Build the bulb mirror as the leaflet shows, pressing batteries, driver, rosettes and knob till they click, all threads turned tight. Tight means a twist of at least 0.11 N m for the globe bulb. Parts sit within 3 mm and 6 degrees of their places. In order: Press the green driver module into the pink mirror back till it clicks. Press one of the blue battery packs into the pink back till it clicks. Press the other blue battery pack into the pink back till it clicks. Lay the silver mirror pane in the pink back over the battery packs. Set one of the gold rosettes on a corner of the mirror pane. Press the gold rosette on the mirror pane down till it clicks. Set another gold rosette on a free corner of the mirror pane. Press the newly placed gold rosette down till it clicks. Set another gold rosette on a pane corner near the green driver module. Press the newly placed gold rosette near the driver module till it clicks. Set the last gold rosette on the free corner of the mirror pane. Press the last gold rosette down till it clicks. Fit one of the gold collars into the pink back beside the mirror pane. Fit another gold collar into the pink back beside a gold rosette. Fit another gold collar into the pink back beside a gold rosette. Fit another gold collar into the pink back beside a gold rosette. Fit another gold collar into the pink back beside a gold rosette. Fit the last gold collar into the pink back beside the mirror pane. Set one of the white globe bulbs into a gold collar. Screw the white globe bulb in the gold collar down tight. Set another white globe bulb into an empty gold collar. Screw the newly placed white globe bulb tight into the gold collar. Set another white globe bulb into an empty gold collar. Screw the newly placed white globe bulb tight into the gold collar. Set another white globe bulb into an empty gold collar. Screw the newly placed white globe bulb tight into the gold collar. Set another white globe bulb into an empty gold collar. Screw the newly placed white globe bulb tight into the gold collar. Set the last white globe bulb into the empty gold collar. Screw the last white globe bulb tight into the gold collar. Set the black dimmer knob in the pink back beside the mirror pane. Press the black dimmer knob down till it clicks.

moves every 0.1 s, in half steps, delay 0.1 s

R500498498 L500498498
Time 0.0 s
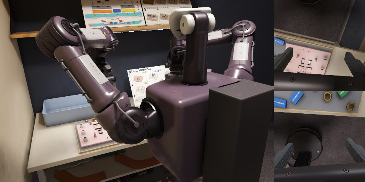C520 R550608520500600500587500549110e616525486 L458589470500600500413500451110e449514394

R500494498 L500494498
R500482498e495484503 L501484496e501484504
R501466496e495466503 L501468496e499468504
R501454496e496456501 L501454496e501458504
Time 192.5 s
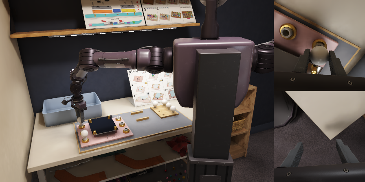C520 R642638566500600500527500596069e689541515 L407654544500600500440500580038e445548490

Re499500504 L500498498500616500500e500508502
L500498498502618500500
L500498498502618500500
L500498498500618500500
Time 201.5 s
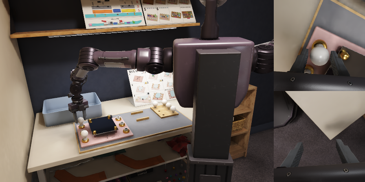C520 R642638566500600500527500596069e689541515 L407654544500600500567500574046e445547490

L502498498500384500500
L502498498500384500500
L502498498500384500500
L502498498500382500500
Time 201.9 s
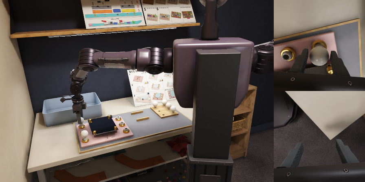C520 R642638566500600500527500596069e689541515 L407654544500600500485500599046e445548490

L502498498500382500500
L501498496500384500500
L500498498500384500500
L502496498500382500500
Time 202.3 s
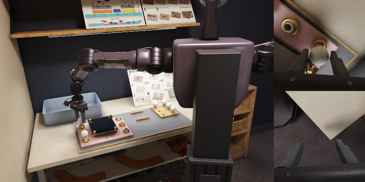C520 R642638566500600500527500596069e689541515 L407655544500600500413500550046e445548490

L502498498500382500500
L501498496500384500500
L503498497500384500500
L503498497502384500500
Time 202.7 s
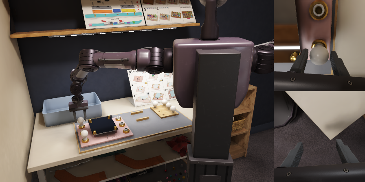C520 R642638566500600500527500596069e689541515 L407654544500600500407500463046e445548490

L502498498502410500497
L500496498500456500496
hold
hold
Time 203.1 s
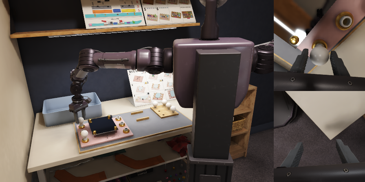C520 R642638566500600500527500596069e689541515 L407654544500600500447500415045e445548490

L502498498500502500497
hold
L502498498500500500497
hold
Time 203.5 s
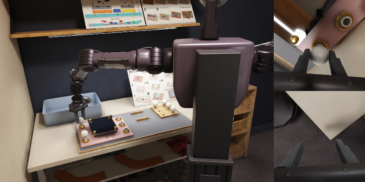C520 R642638566500600500527500596069e689541515 L407654544500600500447500415039e445549490

L502498498502526500500e500508500
L502500498502574500500
L502500498500608500500
L502500498500616500500
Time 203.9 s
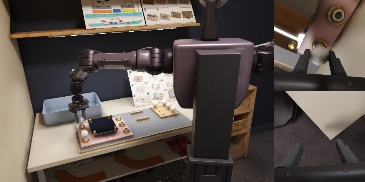C520 R642638566500600500527500596069e689541515 L407654544500600500420500440038e445549489

L503500497500616500500
L501500496500618500500
L501500496500618500500
L500500498500618500500
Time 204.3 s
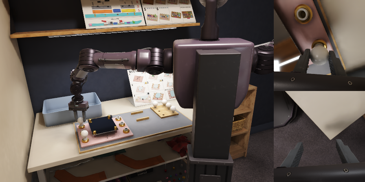C520 R642638566500600500527500596069e689541515 L407655544500600500403500525038e445548490

L500502498500616500500
L500502498500616500500
L500502498500618502500
Re499500504 L500502498500618502500e500508502
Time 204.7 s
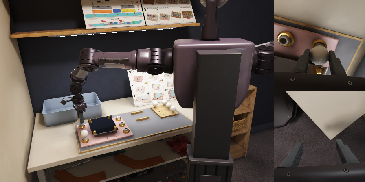C520 R642638566500600500527500596069e689541515 L407655544500600500459500591038e445548491

L500502498500616500500
L500502498500616500500
L500502498500618500500
L500504498500618500500
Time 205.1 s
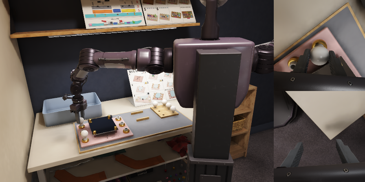C520 R642638566500600500527500596069e689541515 L407655544500600500546500589038e445548490

L500504500500616500500
L500504500500618500500
L500504500500618500500
L500504498500618500500
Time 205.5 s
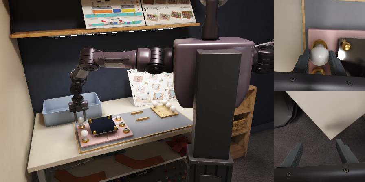C520 R642638566500600500527500596069e689541515 L407655544500600500598500520038e445548491

L501502494500618500500
L501502496502618500508
L501500496502592500508
L501500496500546500508
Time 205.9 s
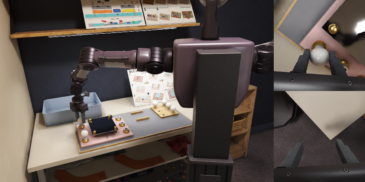C520 R642638566500600500527500596069e689541515 L407656544500600500580500439039e445547491

hold
L502500498500502500508
hold
hold
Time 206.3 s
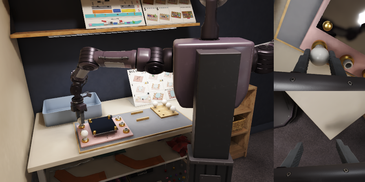C520 R642638566500600500527500596069e689541515 L407656544500600500571500430038e445547491

hold
hold
L500498498500498500508
hold
hold
L500498498500500500510
L500498498500500500508
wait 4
